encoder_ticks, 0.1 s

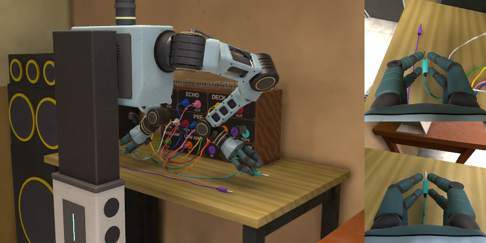R joints 79 20 -129 100 58 -105 -100, 396 -254 75, 20 -79 -58, -97 -24 0, 7, tips 19 -11 131, 19 12 131, -19 13 132, -19 -13 132. L joints 76 33 -126 113 63 -108 -78, 307 292 79, -3 78 -62, 99 12 10, 6, tips 18 11 132, 19 -11 131, -19 -13 132, -19 13 132. Torso joints 782. Base. Camera -918 -1090 511, 74 65 -18, 66 -75 0
2951,2275,576,3182,2703,858,910,7,19,-11,131,19,12,131,-19,13,132,-19,-13,132,2916,2425,615,3331,2759,819,1163,6,18,11,132,19,-11,131,-19,-13,132,-19,13,132,782,0,0,2048

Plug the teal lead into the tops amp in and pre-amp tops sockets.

3014,2285,524,3283,2631,882,870,7,19,-11,131,19,12,131,-19,7,130,-19,-8,130,2919,2376,591,3472,2707,769,1252,6,18,11,131,19,-11,131,-19,-8,130,-19,7,130,782,0,0,2048
